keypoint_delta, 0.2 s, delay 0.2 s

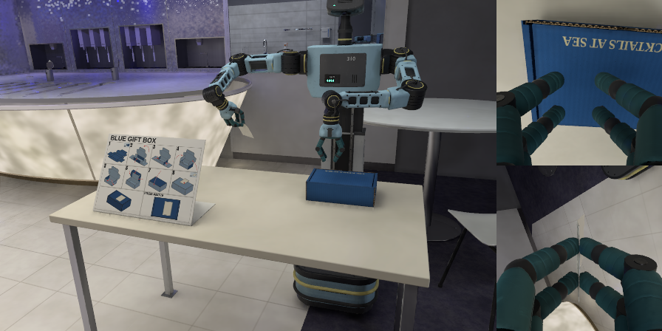R -58 402 1854, 49 72 49, -52 69 -50, 0, tips 19 -5 131, 19 6 131, -19 5 130, -19 -7 130. L 299 463 1454, 0 100 0, 96 0 -28, 26, tips 18 21 132, 19 -21 131, -19 -22 132, -19 21 131. Base. Camera 612, -1 32 95, 100 4 0

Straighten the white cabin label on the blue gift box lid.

R499501500502496502497502498t500512494i500485492m500485492r500515492 L499500500504500499496501501t500500500i500499501m500501499r500500500 B490532489
